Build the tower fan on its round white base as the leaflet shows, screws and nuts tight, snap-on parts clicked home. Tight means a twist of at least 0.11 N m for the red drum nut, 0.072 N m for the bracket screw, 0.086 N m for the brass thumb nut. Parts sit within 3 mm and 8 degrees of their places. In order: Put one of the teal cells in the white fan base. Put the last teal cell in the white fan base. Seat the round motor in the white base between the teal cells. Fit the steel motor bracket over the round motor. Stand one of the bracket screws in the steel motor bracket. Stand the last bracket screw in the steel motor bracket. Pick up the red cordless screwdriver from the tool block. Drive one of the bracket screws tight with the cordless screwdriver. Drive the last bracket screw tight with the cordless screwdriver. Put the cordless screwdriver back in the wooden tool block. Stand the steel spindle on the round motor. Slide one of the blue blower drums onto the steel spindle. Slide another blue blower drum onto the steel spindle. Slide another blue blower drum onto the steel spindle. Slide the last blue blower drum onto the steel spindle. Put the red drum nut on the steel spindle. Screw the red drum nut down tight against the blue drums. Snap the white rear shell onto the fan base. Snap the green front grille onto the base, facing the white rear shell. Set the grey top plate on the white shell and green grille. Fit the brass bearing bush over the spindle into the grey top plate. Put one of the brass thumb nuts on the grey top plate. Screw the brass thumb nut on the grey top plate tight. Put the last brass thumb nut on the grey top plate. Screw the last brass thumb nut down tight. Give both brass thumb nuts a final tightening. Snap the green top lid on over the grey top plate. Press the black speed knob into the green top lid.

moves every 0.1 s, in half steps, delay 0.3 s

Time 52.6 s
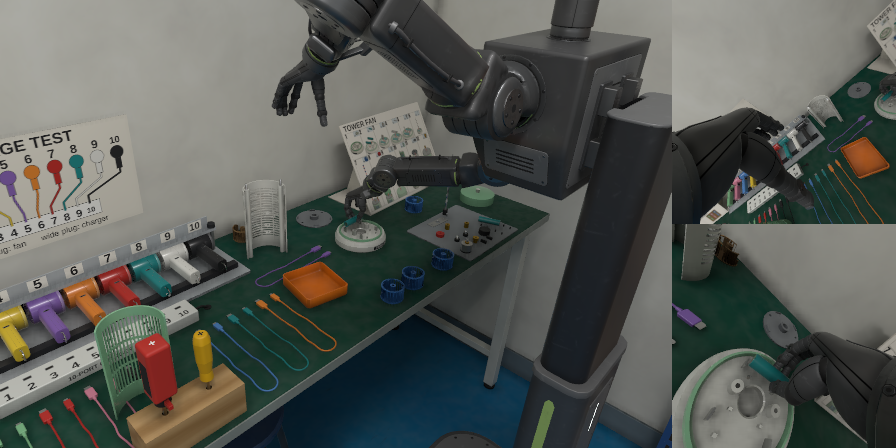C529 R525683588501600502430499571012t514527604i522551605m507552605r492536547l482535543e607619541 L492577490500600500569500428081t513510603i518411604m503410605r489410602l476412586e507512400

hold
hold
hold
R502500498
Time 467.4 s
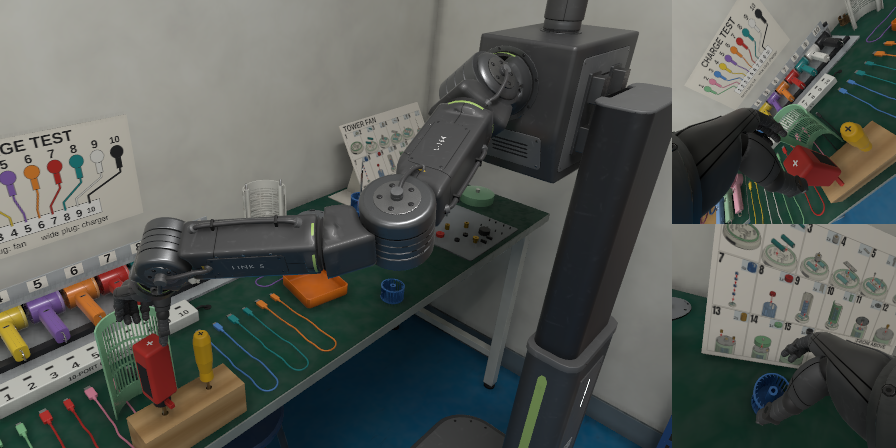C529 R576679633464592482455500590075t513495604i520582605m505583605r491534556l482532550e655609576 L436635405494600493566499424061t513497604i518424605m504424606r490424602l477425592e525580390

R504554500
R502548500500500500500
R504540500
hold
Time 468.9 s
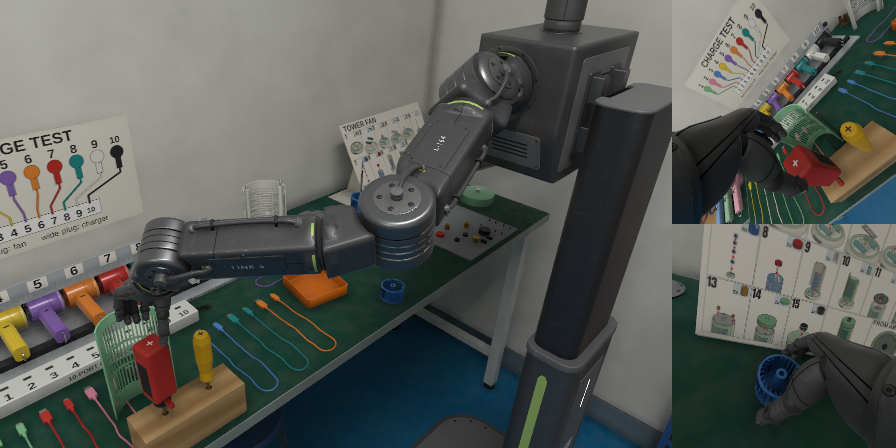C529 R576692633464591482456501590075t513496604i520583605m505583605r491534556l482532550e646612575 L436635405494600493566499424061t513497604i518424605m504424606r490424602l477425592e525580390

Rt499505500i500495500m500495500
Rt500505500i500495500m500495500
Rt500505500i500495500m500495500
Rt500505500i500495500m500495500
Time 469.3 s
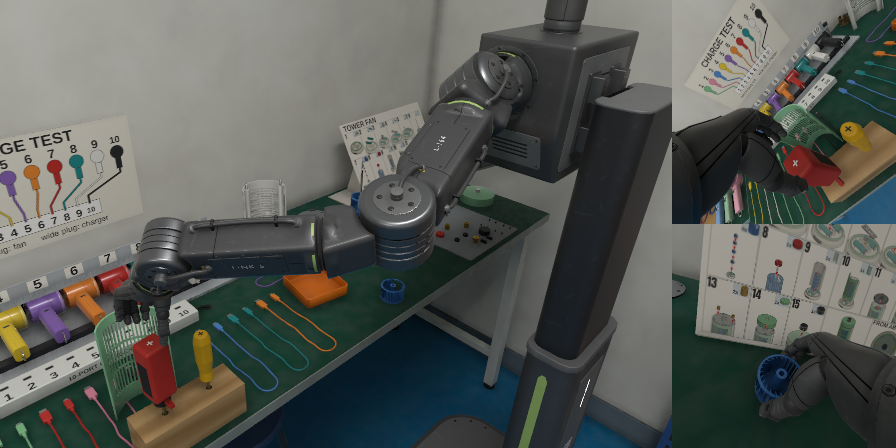C529 R576692633464591482456501590061t513503604i520576605m505576605r491534556l482532550e646612575 L436635405494600493566499424061t513497604i518424605m504424606r490424602l477425592e525580390

Rt500501500i500499500m500499500
Rt500506500i499498500m500498499r500500499l501500499
Rt501513499i499495500m500495499r500500497l501500498
Rt501517499i499493500m500493499
Rl501500498
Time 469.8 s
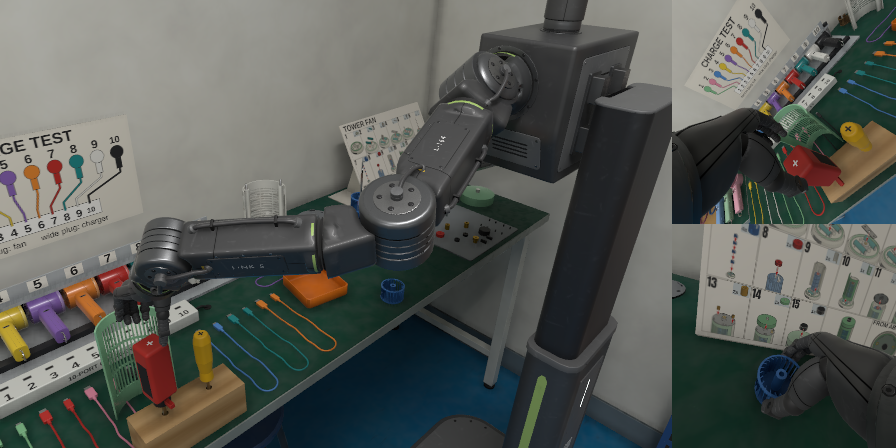C529 R576692633464591482456501590054t512505604i520572605m505572605r491534556l482532550e646612575 L436635405494600493566499424061t513497604i518424605m504424606r490424602l477425592e525580390

Rt501516499i500491500m500491499r500500498l501500498
Rr500500498
Rr500500498l500500498
hold
Ri499492499r500500498l500500498
R502496500
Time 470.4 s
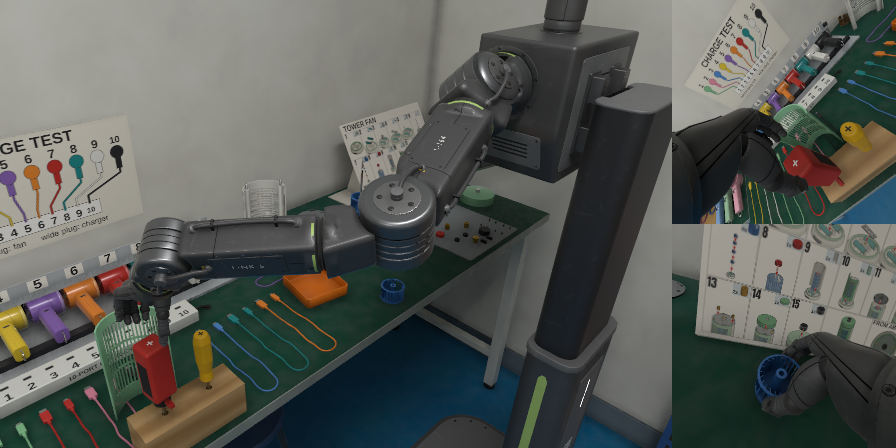C529 R576692633464591482456501590051t513507605i520571606m506572605r492534551l483533546e646612575 L436635405494600493566499424061t513497604i518424605m504424606r490424602l477425592e525580390

R502480500
R502460498r500501498l500501499
R498430496
R495404491500498502500e559476511
R486382482500494502500
R477370473500492502500
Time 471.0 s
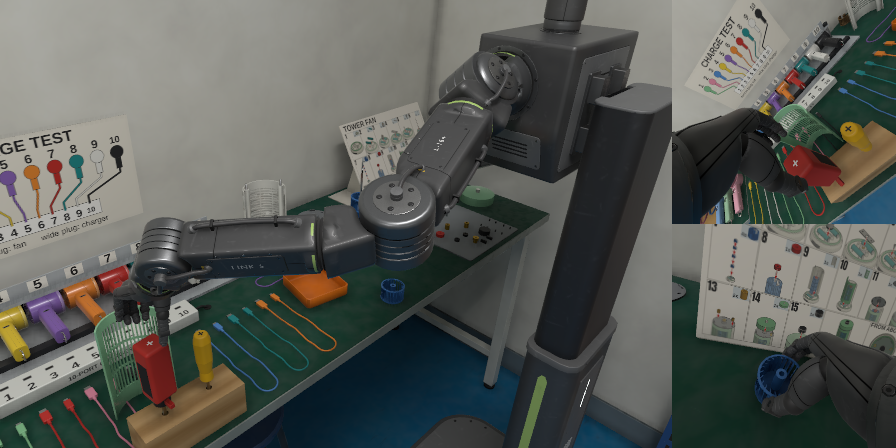C529 R576689633464592482456501590051t513507605i520571605m506571605r492534549l482533544e648611575 L436635405494600493566499424061t513497604i518424605m504424606r490424602l477425592e525580390

R470364466500490500500
R466362464498490500500t500517498m499492499r500501499l500501499
R464360464498490502500
R466360462498488502500
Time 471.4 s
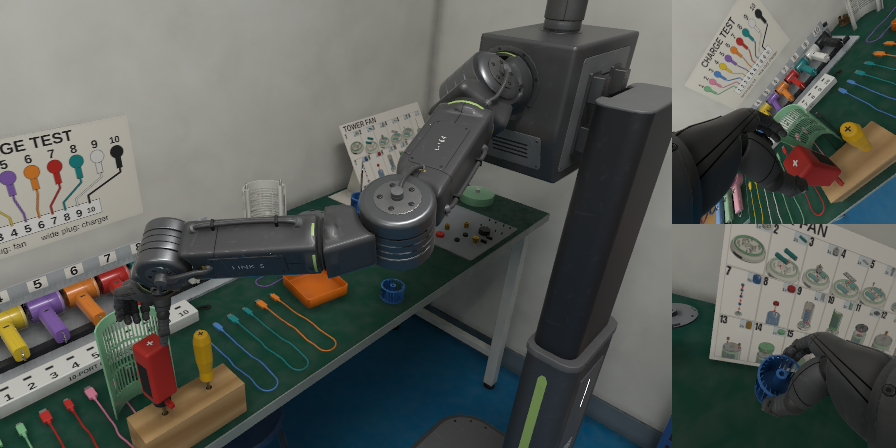C529 R574672631464591481454500589051t513507605i520571605m506571605r492534548l482533544e658607577 L436635405494600493566499424061t513497604i518424605m504424606r490424602l477425592e525580390

R466360462498488502500
R466362462498488500500
R463366459498488500500
R457378455498488500500
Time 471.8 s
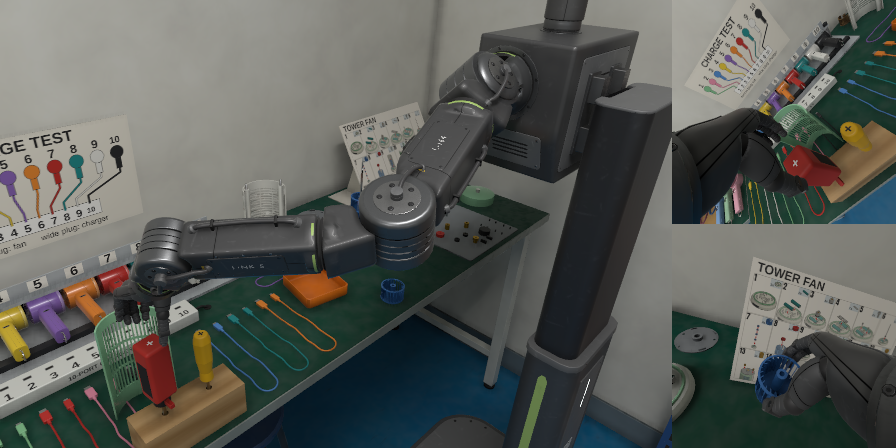C529 R568650625465591480450500587051t512507605i520571605m505571605r492535547l482534543e663602580 L436635405494600493566499424061t513497604i518424605m504424606r490424602l477425592e525580390

R445404441500488500500
R432432428500488502500
R418460414500488502500e427516507
R409480405498490500500
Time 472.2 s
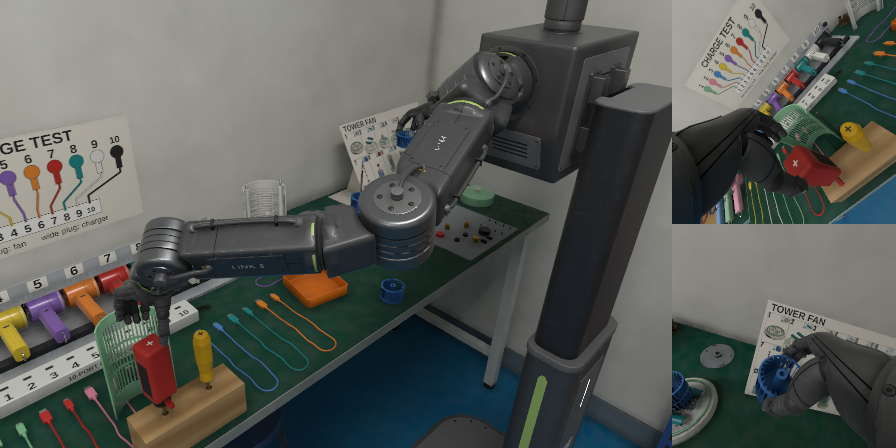C529 R562629618466591477445501583051t512507605i520571605m505571605r492535547l482534543e661597584 L436635405494600493566499424061t513497604i518424605m504424606r490424602l477425592e525580390

R401492398498490500500
R402496396498490502500
R405500400500490502500
R414506409500490502500
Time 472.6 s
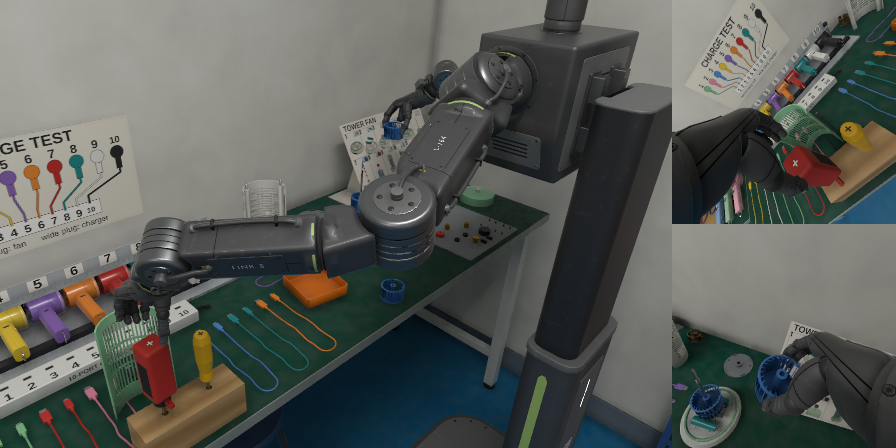C529 R549620606468591475440501580051t512507605i520571605m505571605r492535547l482534543e650599586 L436635405494600493566499424061t513497604i518424605m504424606r490424602l477425592e525580390

R438524432
R464538460
R486536480
hold
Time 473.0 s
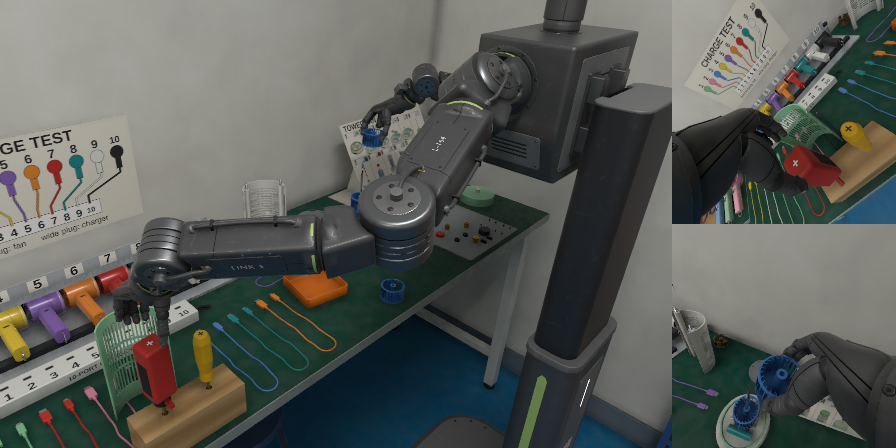C529 R533620589469591473436501576051t512507605i520571605m505571605r492535547l482534543e634604583 L436635405494600493566499424061t513497604i518424605m504424606r490424602l477425592e525580390

hold
hold
hold
R502500500
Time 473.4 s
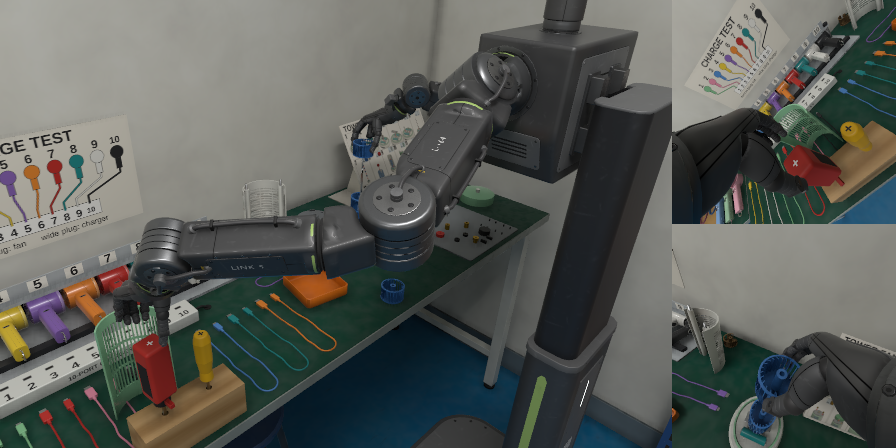C529 R528626584469591472434501575051t512507605i520571605m505571605r492535547l482534543e631607580 L436635405494600493565499424061t513497604i518424605m504424606r490424602l477425592e525580390

R502504500502498498500
R502508500
R502510500502500496500
R502512500
R502512500
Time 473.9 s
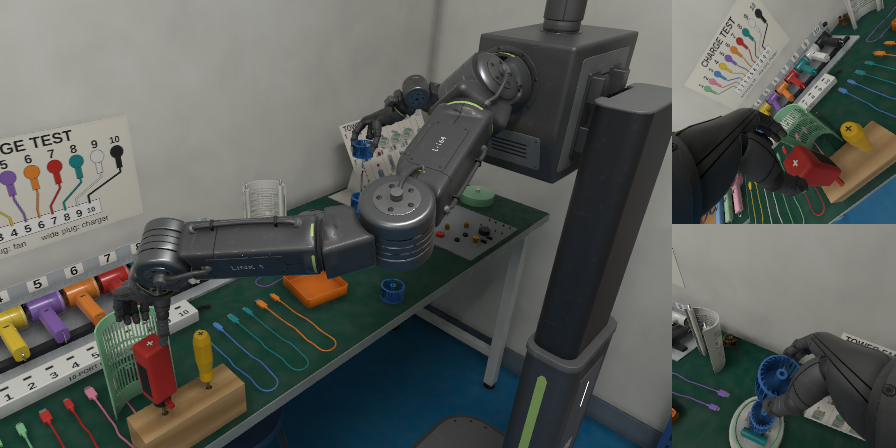C529 R528626584470591472434501575051t512507605i520571605m505571605r492535547l482534543e630607580 L436635405494600493566499424061t513497604i518424605m504424606r490424602l477425592e525580390

R502512500500500500500
R504510500
hold
hold
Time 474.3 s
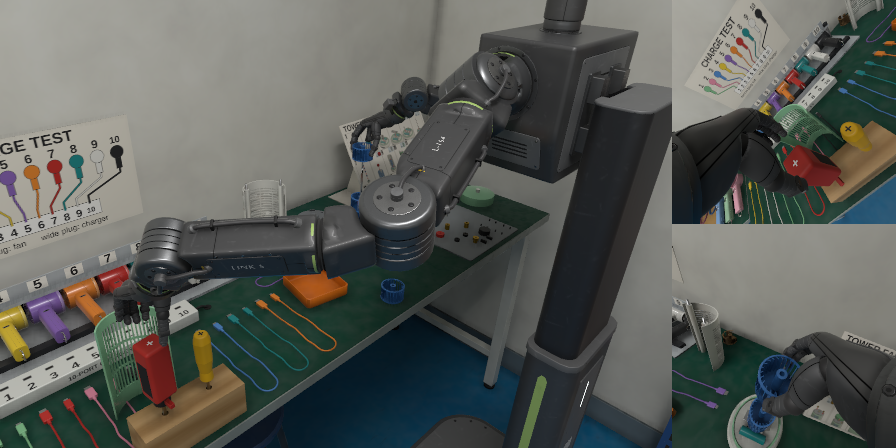C529 R528628584471592473434501575051t512507605i520571605m505571605r492535547l482534543e630607579 L436635405494600493566499424061t513497604i518424605m504424606r490424602l477425592e525580390

hold
hold
hold
hold
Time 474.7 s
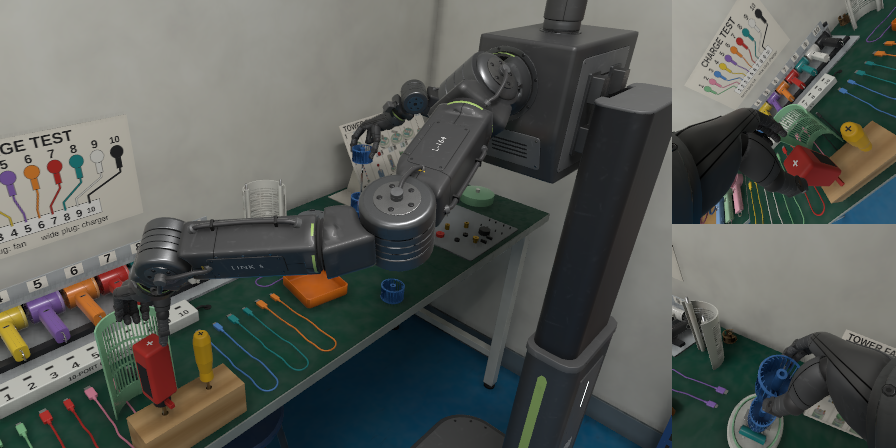C529 R528630584471592473434501575051t512507605i520571605m505571605r492535547l482534543e630608579 L436635405494600493566499424061t513497604i518424605m504424606r490424602l477425592e525580390

hold
R504498500
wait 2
R504534498
R504568498
R504596498e511522477
R504604500e509522475
R504606500e505522474
R504600498
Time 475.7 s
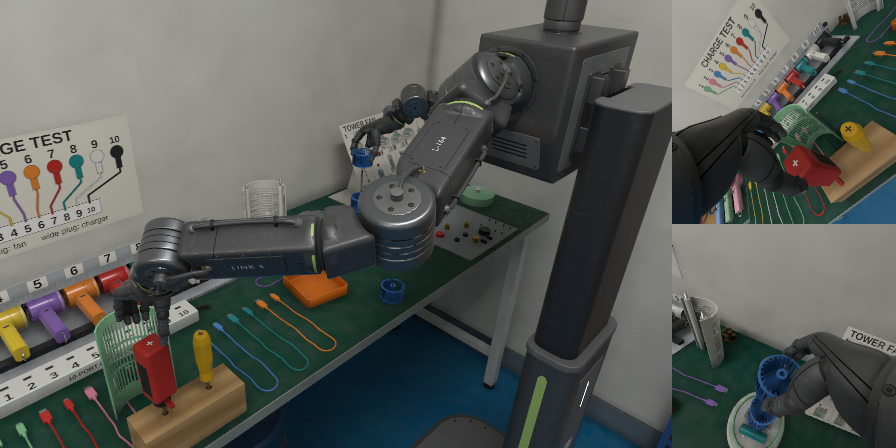C529 R528634584471592473434502575051t512507605i520571605m505571605r492535547l482534543e631609578 L436635405494600493566499424061t513497604i518424605m504424606r490424602l477425592e525580390

R504576498
R504548498
hold
hold
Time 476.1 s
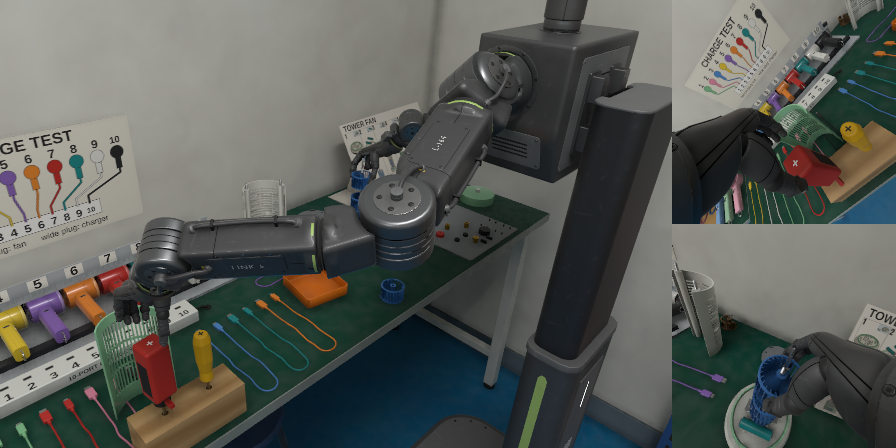C529 R528651584471592473434502575051t512507605i520571605m505571605r492535547l482534543e632613574 L436635405494600493566499424061t513497604i518424605m504424606r490424602l477425592e525580390

R502502500
hold
hold
hold
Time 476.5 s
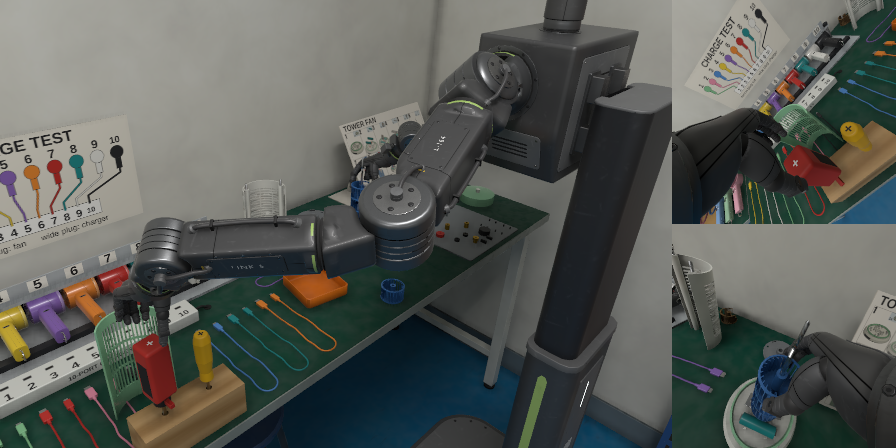C529 R528657584471592473434501575051t512507605i520571605m505572605r492535547l482534543e632614572 L436635405494600493566499424061t513497604i518424605m504424606r490424602l477425592e525580390

Rt500508500i500496500m500496500
Rt500501500i500500501m500499500
Rt500499500i500501500m500501500
Rt500499500i500502500m500502500
Rt500498500m500502500
Rt500498500i500503500m500503500
Rt500492500i500508500m500508500r500499503l500500502
Rt500492500i500509500m500508500l500499503
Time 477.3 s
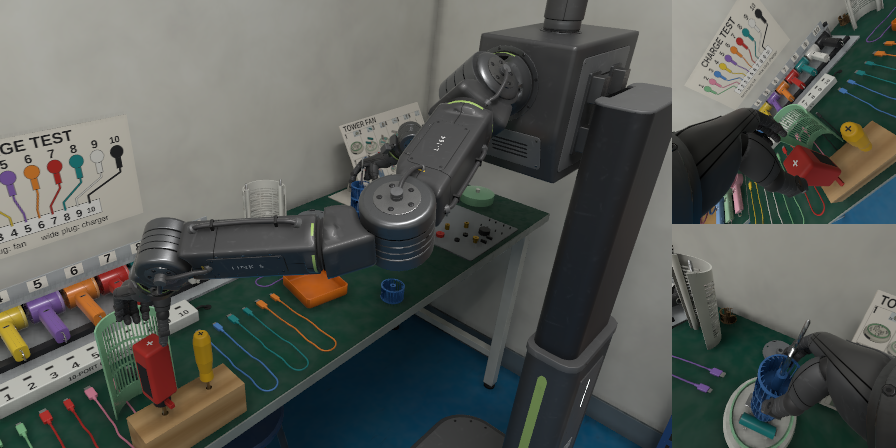C529 R528657584471592473434501575054t512505604i520572605m505573605r492535547l482534543e632614572 L436635405494600493566499424061t513497604i518424605m504424606r490424602l477425592e525580390

Rr500498504l501498503
Rr500499505l501499504
hold
hold
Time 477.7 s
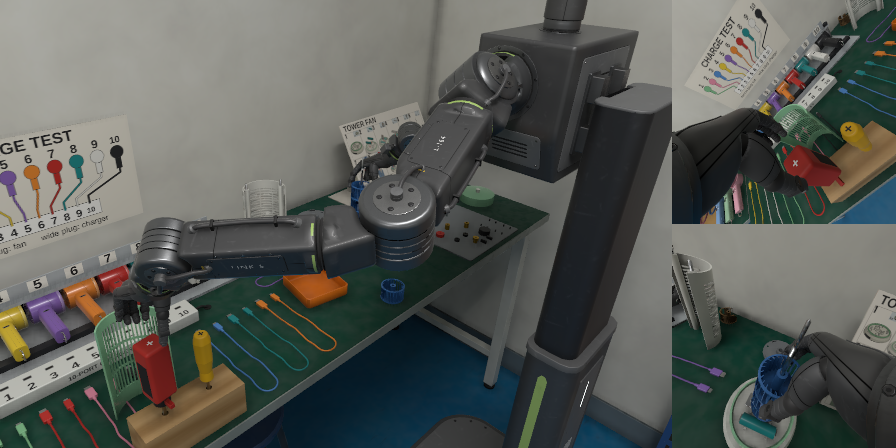C529 R528657584471592473434501575069t512498605i520580606m505580605r492534550l482534545e632614572 L436635405494600493566499424061t513497604i518424605m504424606r490424602l477425592e525580390

Rr500500501l500500502
Rr500500501
R507484505
R517460512
R534442522
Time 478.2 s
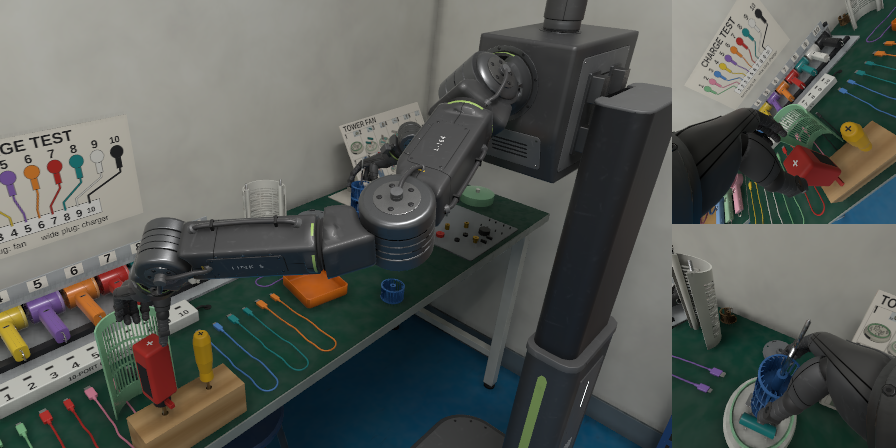C529 R528657584471592473434501575074t512496604i520583605m505582605r492533554l482533549e632614572 L436635405494600493566499424061t513497604i518424605m504424606r490424602l477425592e525580390

R555434531
R577442513500496500500
R595456479500494500500
R607468444500492500500e606482506
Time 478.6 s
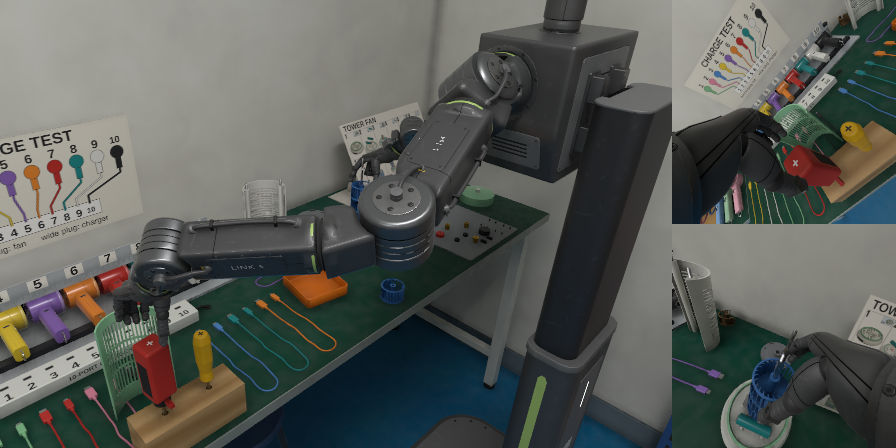C529 R530653586471592473434501575074t512496604i520583605m505582605r492533555l482533550e634613574 L436635405494600493566499424061t513497604i518424605m504424606r490424602l477425592e525580390

R614476423500492500500e611480497
R615478411498490500500
R615480409498490500500
R615482409498490500500
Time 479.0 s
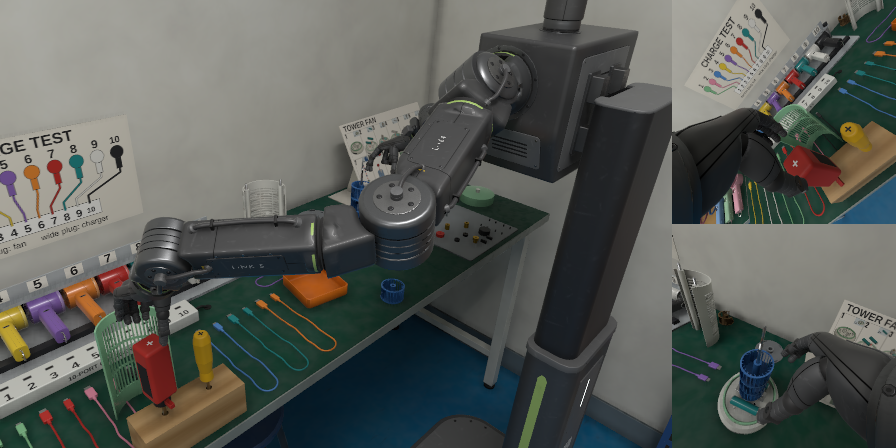C529 R543645585471592473433501574074t512496604i520583605m505582605r492533555l482533550e648610577 L436635405494600493566499424061t513497604i518424605m504424606r490424602l477425592e525580390

R615482409498490500500
R604488407498490500500
R582500405498488500500
R541518404498488500500
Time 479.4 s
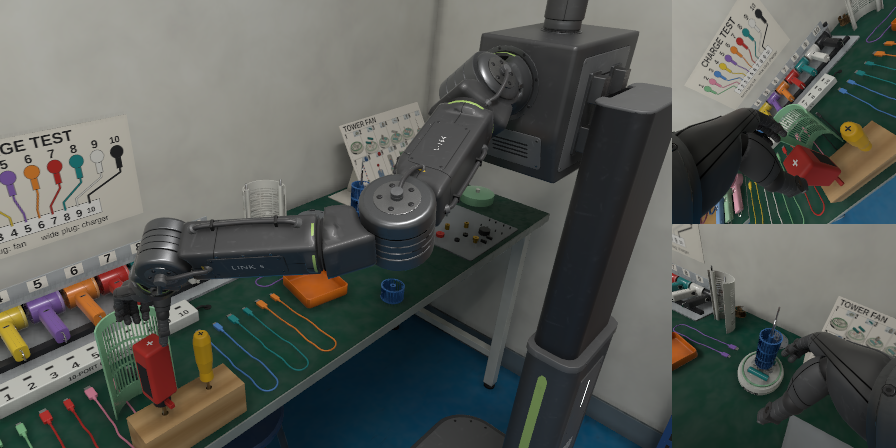C529 R561641571472592472429500571074t512496604i520583605m505582605r492533555l482533550e666606575 L436635405494600493566499424061t513497604i518424605m504424606r490424602l477425592e525580390

R499540403498490500500
R463556401498490500500e455580440
R441568400500490500500e435588434
R431570399500490500500
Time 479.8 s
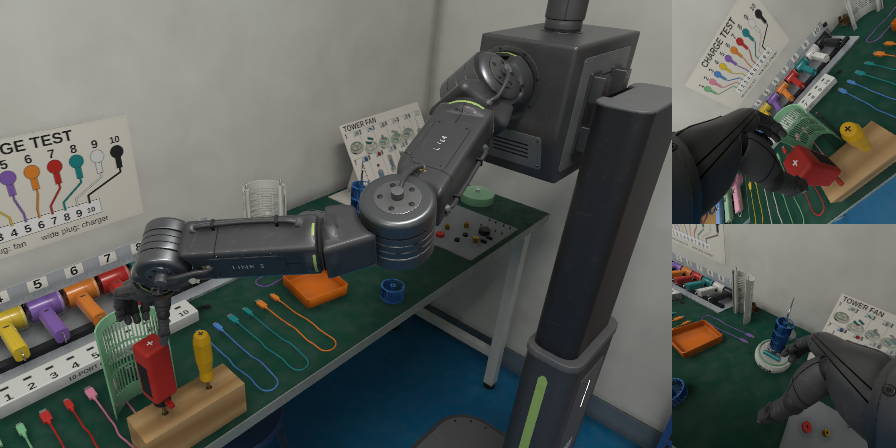C529 R575640558474592471426500567074t512496604i520583605m505582605r492533555l482533550e678602570 L436635405494600493566499424061t513497604i518424605m504424606r490424602l477425592e525580390

R427572399500492502500
R427574399500492502500
R427574401500490502500
R427574401500490500500e418548428
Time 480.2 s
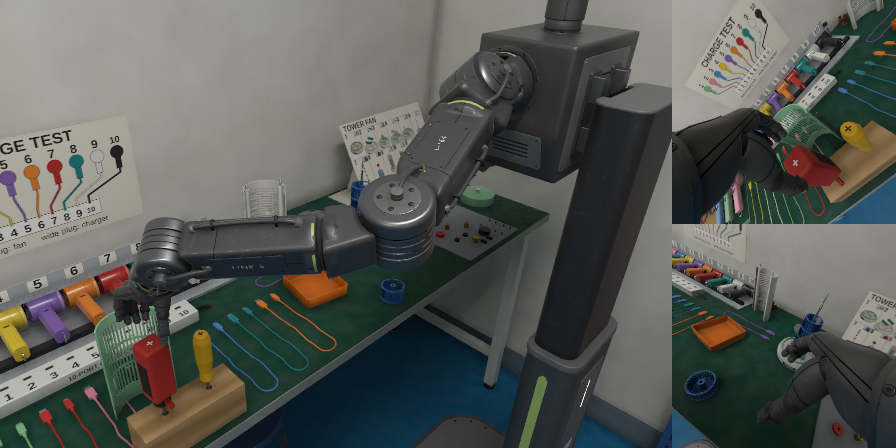C529 R569650542475592469422500563074t512496604i520583605m505582605r492533555l482533550e670615560 L436635405494600493566499424061t513497604i518424605m504424606r490424602l477425592e525580390

R427574401500490500500e418540430
R436576414e427530435
R453582436500494502500
R472572461
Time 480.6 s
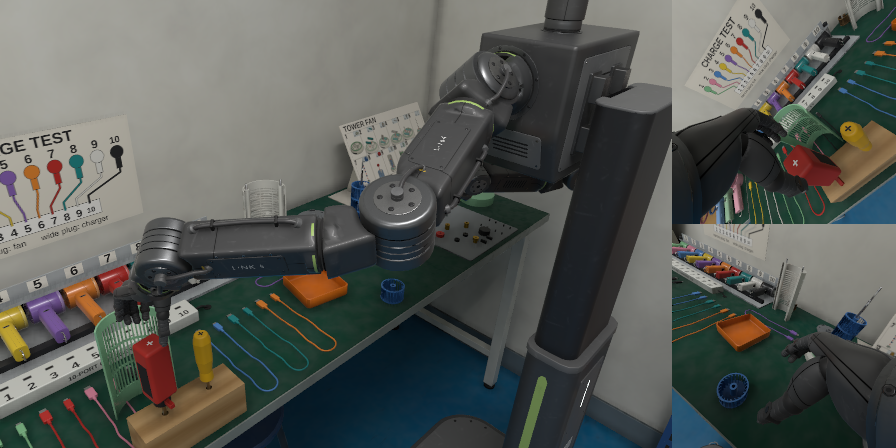C529 R555663524477592468419500559074t512496604i520583605m505582605r492533555l482533550e657625547 L436635405494600493566499424061t513497604i518424605m504424606r490424602l477425592e525580390

R488548480
hold
R502508500
hold
